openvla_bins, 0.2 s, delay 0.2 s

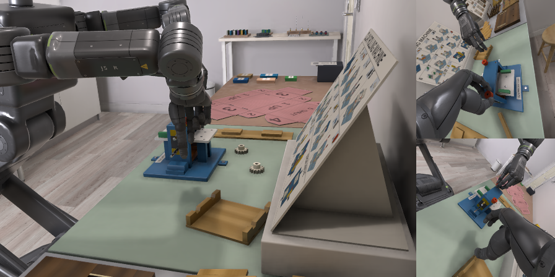R -46 10 787, 5 94 34, 2 -34 94, 65, tips 15 7 124, 24 87 125, 6 86 125, -10 40 66, -21 39 59. L -56 -89 1023, 5 94 34, -30 -31 90, 8, tips 21 -34 124, 25 -61 126, 5 -53 123, -10 -42 56, -22 -42 51. Base. Camera 402, -5 -94 -34

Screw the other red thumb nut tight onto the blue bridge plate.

128 128 128 128 128 128 172 128 128 128 128 128 128 128 128 128 128 128 128 128 128 128 128 129 128 130 180 148 1 128 128 128 128 128 128 128 127 129 128 127 128 128 128 128 128 128 128
